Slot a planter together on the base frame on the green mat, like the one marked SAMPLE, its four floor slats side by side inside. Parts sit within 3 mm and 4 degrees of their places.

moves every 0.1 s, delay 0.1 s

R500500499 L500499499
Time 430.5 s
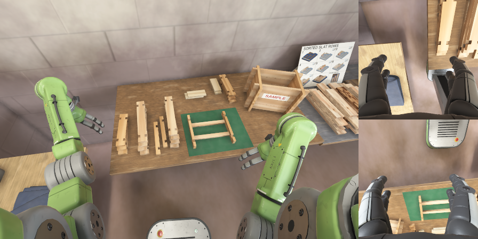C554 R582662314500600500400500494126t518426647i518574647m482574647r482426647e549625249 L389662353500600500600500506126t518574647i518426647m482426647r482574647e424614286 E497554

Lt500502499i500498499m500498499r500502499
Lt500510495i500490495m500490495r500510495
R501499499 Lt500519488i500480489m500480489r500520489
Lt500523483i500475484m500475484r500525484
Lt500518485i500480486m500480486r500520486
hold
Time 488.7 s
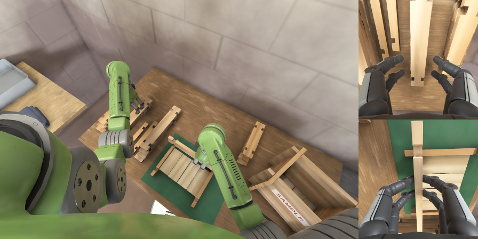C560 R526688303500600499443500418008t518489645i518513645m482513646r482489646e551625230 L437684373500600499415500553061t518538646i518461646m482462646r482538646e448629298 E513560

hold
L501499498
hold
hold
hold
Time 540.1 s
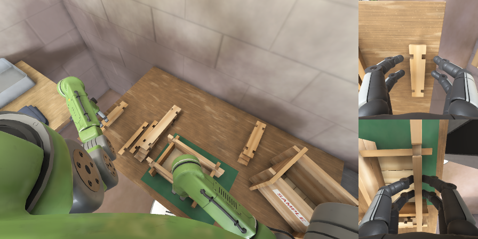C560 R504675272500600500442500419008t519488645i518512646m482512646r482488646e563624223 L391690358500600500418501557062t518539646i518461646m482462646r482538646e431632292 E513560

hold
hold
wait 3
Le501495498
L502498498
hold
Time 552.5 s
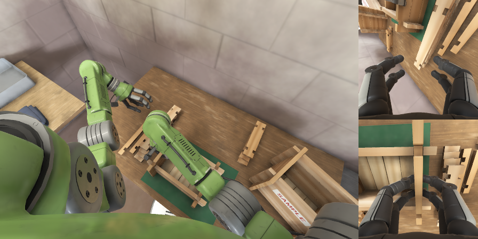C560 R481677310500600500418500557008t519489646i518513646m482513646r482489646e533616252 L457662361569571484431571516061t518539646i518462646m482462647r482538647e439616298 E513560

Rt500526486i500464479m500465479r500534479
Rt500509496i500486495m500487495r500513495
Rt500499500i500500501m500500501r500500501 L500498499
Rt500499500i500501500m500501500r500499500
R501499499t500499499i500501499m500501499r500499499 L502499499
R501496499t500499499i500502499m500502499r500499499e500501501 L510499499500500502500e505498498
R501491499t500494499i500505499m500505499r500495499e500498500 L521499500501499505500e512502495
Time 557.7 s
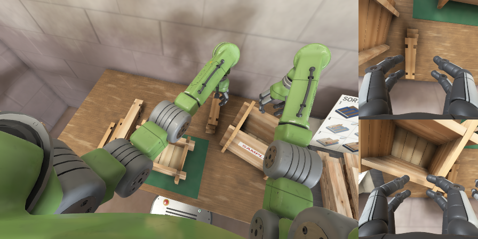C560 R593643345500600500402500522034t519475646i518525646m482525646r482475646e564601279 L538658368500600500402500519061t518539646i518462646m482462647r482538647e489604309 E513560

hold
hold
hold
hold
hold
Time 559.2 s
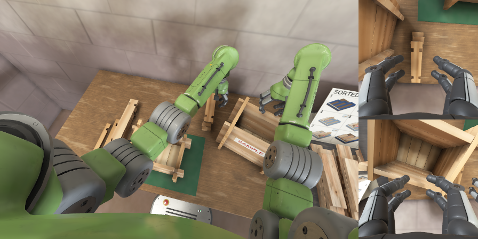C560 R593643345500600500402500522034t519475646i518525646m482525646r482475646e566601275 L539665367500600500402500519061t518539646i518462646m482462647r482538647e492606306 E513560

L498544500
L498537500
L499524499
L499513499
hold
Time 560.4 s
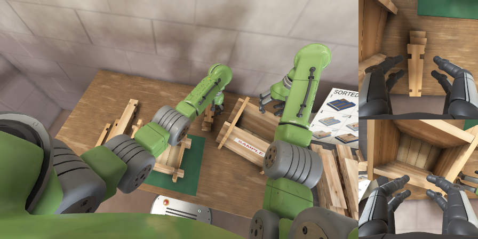C560 R593643345500600500402500522034t519475646i518525646m482525646r482475646e566601275 L539683367500600500402500519061t518539646i518462646m482462647r482538647e493610306 E513560

L502526497
L501527498
L499523499
L499515499501501499500
L498508499
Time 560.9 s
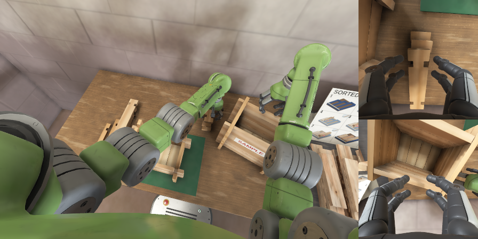C560 R593644345500600500402500522034t519475646i518525646m482525646r482475646e566601275 L540695367500600499402500519061t518539646i518462646m482462647r482538647e495609309 E513560

hold
hold
hold
hold
hold
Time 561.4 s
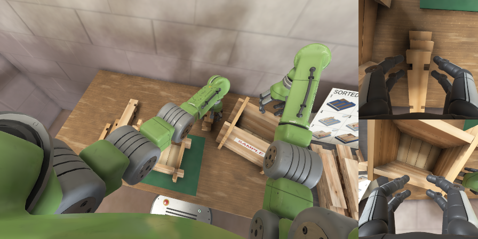C560 R593643345500600500402500522034t519475646i518525646m482525646r482475646e566601275 L540697367500600500402500520061t518539646i518462646m482462647r482538647e495610308 E513560

hold
hold
L498498498
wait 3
Rt500498500i500502500m500502500r500498500 L499500498t500497500i500503500m500503500r500497500
R499498499 Lt500495500i500505500m500505500r500495500
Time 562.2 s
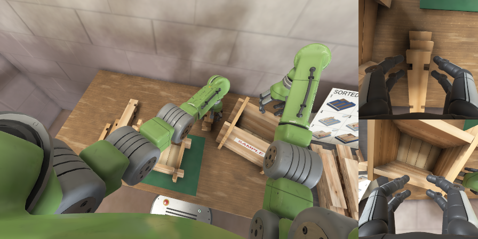C560 R593643345500600500402500522034t519475646i518525646m482525646r482475646e566601275 L540696367500600500402500520061t518539646i518462646m482462647r482538647e495610308 E513560

hold
L498499499t500495500i500505500m500505500r500495500
Lt500495500i500505500m500505500r500495500
Lt500495500i500505500m500505500r500495500
Lt500495500i500505500m500505500r500495500
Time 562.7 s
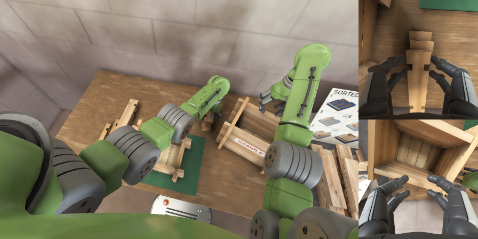C560 R593643345500600500403500522038t519473646i518527646m482527646r482473646e566600275 L540697367500600500402500520047t518531647i518468647m482468647r482532647e495610308 E513560

R497499499 Lt500497499i500505499m500505499r500495499
R491497500501500503500 Lt500491497i500515496m500514496r500486496
R482494502501500506500 Lt500485496i500523493m500523493r500477493
R469489504502500510500 L499496498t500484496i500524493m500524493r500476493
R456484506504500515500 L498491498t500484496
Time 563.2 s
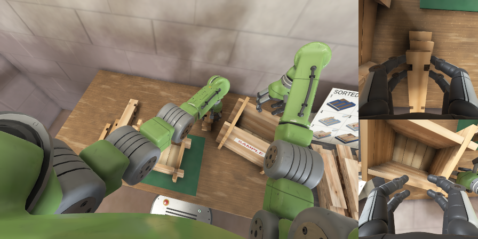C560 R588642345494600501403494522038t519473646i518527646m482527646r482473646e565599275 L540697367500600500402500520044t518530646i518470646m482470646r482530646e494610308 E513560

R448481507505500518500 L497484497500500499500
R446482507504500519500 L494477494499500497500
R448489508504500518500e495501501 L485473486498500492500e473526480
R449498508504500518500 L475472477497500486500
R449509507504500519500 L464472467496500481500
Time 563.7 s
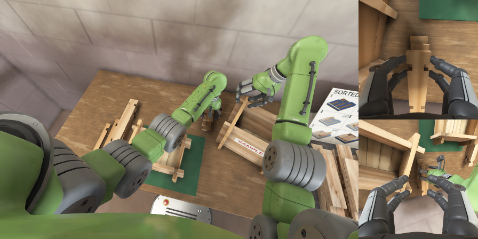C560 R562634350465593508409464521038t519473646i518527646m482527646r482473646e562594273 L537687363508600499402508520044t518530646i518470646m482470646r482530646e488616303 E513560

R447516507504500520500e494523497 L459470461494501476500
R446522507505500519500 L456471458493501474500
R448524508505500519500 L457471460493501474500
R455524507504500516500 L463468469493501475500
R464522506503500512500 L472463481494501476500
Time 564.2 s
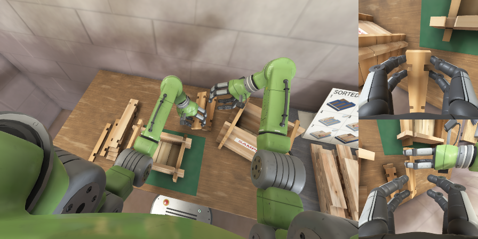C560 R534645355435575514427434517038t519473646i518527646m482527646r482473646e558607272 L516669343552585490417553518044t518530646i518470646m482470646r482530646e461630277 E513560

R476517504 L483466493495502480500e488497496
R486511502502501503500 L491474501496502486500e494497506
R494505501 L497484504497501492500e498497508
Le500498505
R500500499500500500500
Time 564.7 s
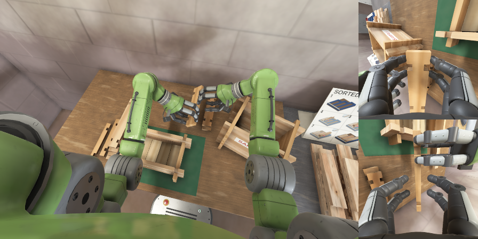C560 R526650356431571516431429516038t519473646i518527646m482527646r482473646e556611270 L512658342569571485431571516044t518530646i518470646m482470646r482530646e457629276 E513560

R500499498
hold
hold
L500500499
R501500498 L501500499
L501500499
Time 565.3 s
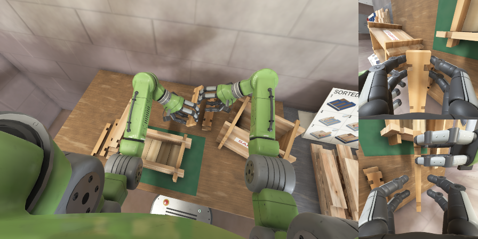C560 R526650356431571515431429516038t519473646i518527646m482527646r482473646e556611271 L512658342569571484431571515044t518530646i518470646m482470646r482530646e457628276 E513560

hold
hold
R493507501t500501500i500499500m500499500r500501500
R486515503t500504500i500496500m500496500r500504500
R484517503
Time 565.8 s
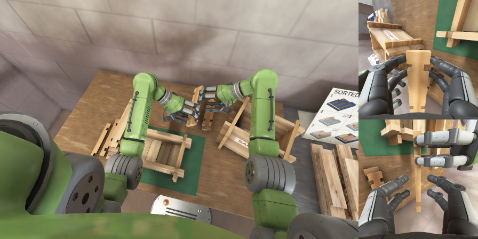C560 R525652357431571515431429516037t519473646i518527646m482527646r482473646e555612271 L512658342569571484431571515044t518530646i518470646m482470646r482530646e457628277 E513560

R487513502499500500500t500504500i500496500m500496500r500504500
R492507501t500504500i500496500m500496500r500504500
Rt500504500i500496500m500496500r500504500
Rt500504500i500496500m500496500r500504500
Rt500504500i500496500m500496500r500504500
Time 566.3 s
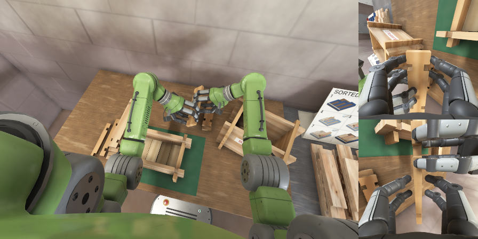C560 R520657358431571514431430516026t519479646i518521646m482521646r482479646e555613272 L512658342569571484431571515044t518530646i518470646m482470646r482530646e457628276 E513560

Rt500504500i500496500m500496500r500504500
Rt500504500i500496500m500496500r500504500
Rt500504500i500496500m500496500r500504500
Rt500504500i500496500m500496500r500504500
Rt500504500i500496500m500496500r500504500
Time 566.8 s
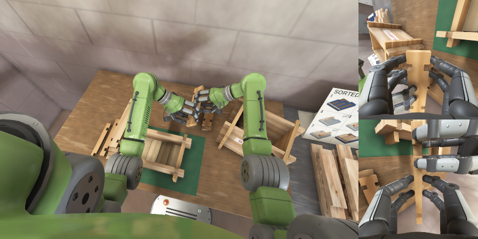C560 R520657358431571514431430516013t519486646i518515646m482515646r482485646e554613272 L512658342569571484431571515044t518530646i518470646m482470646r482530646e457628276 E513560

Rt500499500i500501500m500501500r500504500
Rt500504498i500493497m500493497r500506497
Rt500517492i500475488m500475488r500524488
Rt500529484i500460475m500460475r500538475
Rt500532480i500456469m500457469r500542469
Ri500458470m500458470r500542470
hold
Lt500491498i500513497m500513497r500487497
Lt500499500i500501500m500501500r500499500
L499499499t500501500i500499500m500499500r500501500
Lt500502500i500499500m500499500r500501500
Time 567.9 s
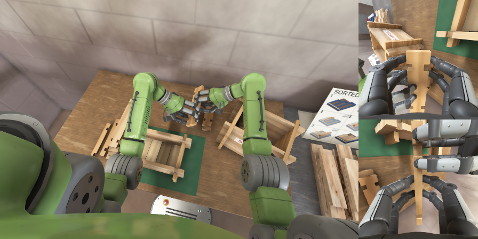C560 R520657358431571514431430516008t519489645i518513646m482512645r482488645e554613272 L512658342569571484431571516047t518531646i518468646m482468646r482531647e457628276 E513560

L498498499t500502500i500499500m500499500r500502500
L496495500t500502500i500498500m500498500r500502500
L490491501t500506500i500493500m500493500r500507500
L482486503500500501500i500494500m500494500r500506500
R498500495500500499500 L471487506501500504500
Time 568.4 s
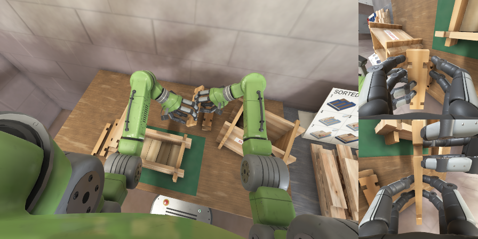C560 R520657358431571514431430516008t519489645i518513646m482512645r482488645e554613272 L508654343569571485431571515058t518537646i518463646m482463646r482537647e456627277 E513560

R495500488499501496500 L460495509502501508500
R489501477498501490500 L450505511503501512500
R482503463497500484500 L443511513503501515500
R477505452495500480500e491502480 L440514513504501517500e492486510
R475505447495500478500 L439516513504501518500
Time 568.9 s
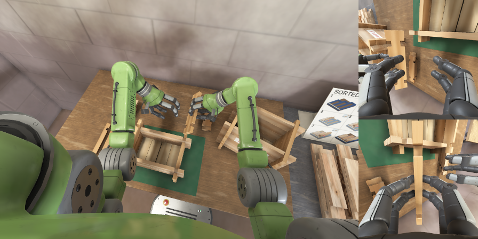C560 R514659344447584511418446520008t519489645i518513646m482512645r482488645e549615260 L482658349553584488418554519061t518538646i518462646m482462646r482538647e452621281 E513560

R475505446495500477500 L439517514504501518500
R476507445494500477500e489501472 L440517514504501518500
R476506447494500477500 L440516515505501518500
R476507448494500477500e491503486 L440517514505501518500e492498507
R479506455495500480500e491502493 L440516514505500518500e492496507
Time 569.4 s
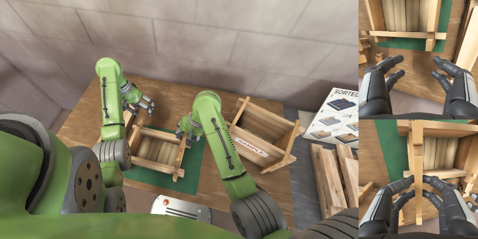C560 R503662317485599504404485524008t519489645i518513645m482512645r482488645e544616246 L450667357526596493407527524061t518538646i518461646m482461646r482538647e448621287 E513560

R485508466496500485500 L440517514505501518500
R491509478497500491500 L446518512505501517500
R496508490 L457516510505501514500
R499508497 L472516506503500510500
R501506499 L487512503
